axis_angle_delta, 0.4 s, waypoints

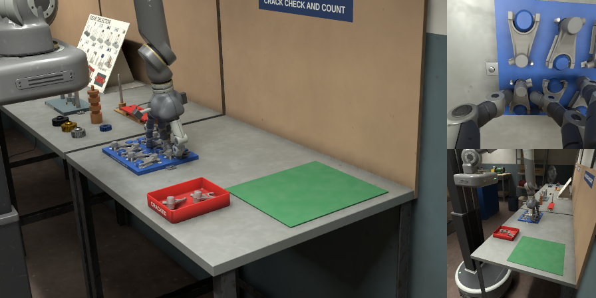R 464 203 37, 10 4 -99, -4 100 4, 27, tips 0 -26 175, 30 95 176, 0 24 178, -30 94 176. Base. Camera -252 -1370 652, 46 82 -34, 86 -50 -5

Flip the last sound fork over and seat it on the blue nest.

position: -0.1 -0.1 3.7; rotation: 0.62 0.76 -0.22 0.2; gripper: 3.2; thumb: 0.0 -0.3 0.1; index: 0.0 1.7 -0.9; middle: 0.0 0.2 0.0; ring: 0.0 1.6 -0.9
base: 0.0 0.0 0.0
